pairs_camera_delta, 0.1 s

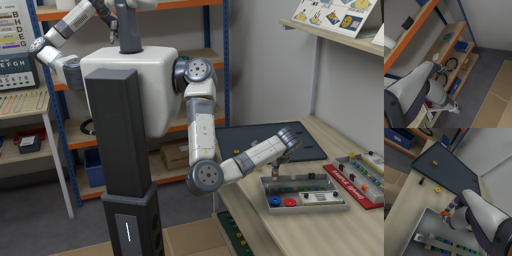R 315 166 1354, 6 89 46, 6 -46 88, 0, tips 15 36 124, 16 55 125, 6 45 63, -10 43 56, -22 42 51. L -358 -427 1711, 6 90 44, -25 44 -86, 96, tips 15 12 123, 21 -106 124, 4 -106 125, -13 -107 122, -28 -104 102. Base. Camera 814, -6 -90 -44

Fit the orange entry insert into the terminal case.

R: position x=+0 y=+2 z=+1 thumb thumb_x=+1 thumb_y=+13 thumb_z=-4 index index_x=+2 index_y=-13 index_z=-5 middle middle_x=+0 middle_y=+0 middle_z=+0 ring ring_x=+0 ring_y=+0 ring_z=+0 little little_x=+1 little_y=-1 little_z=+0 | base forward=+0 left=+0 turn_left=+0.0
